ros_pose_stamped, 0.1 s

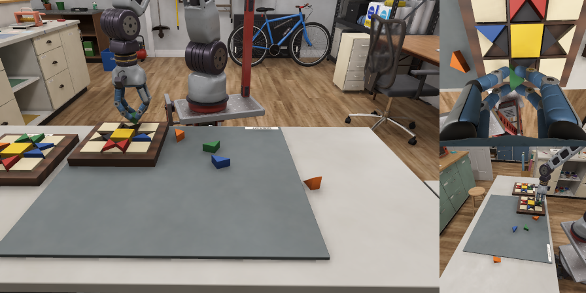R 550 -283 86, 0 0 -100, -28 -96 0, 6, tips 18 -11 146, 18 11 146, -18 12 146, -18 -11 146. Camera 1404 -242 443, -83 22 -50, 26 97 0
pose: {position: {x: 0.5505, y: -0.2832, z: 0.0862}, orientation: {x: -0.990, y: 0.140, z: 0.001, w: 0.002}}
gripper: {position: 0.0064}
thumb: {thumb_x: 0.0180, thumb_y: -0.0112, thumb_z: 0.1459}
index: {index_x: 0.0184, index_y: 0.0111, index_z: 0.1460}
middle: {middle_x: -0.0184, middle_y: 0.0118, middle_z: 0.1457}
ring: {ring_x: -0.0184, ring_y: -0.0108, ring_z: 0.1458}

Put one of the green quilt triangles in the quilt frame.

pose: {position: {x: 0.5505, y: -0.2827, z: 0.0833}, orientation: {x: -0.990, y: 0.139, z: 0.001, w: 0.000}}
gripper: {position: 0.0000}
thumb: {thumb_x: 0.0180, thumb_y: -0.0038, thumb_z: 0.1429}
index: {index_x: 0.0184, index_y: -0.0006, index_z: 0.1412}
middle: {middle_x: -0.0184, middle_y: 0.0011, middle_z: 0.1417}
ring: {ring_x: -0.0184, ring_y: 0.0008, ring_z: 0.1411}
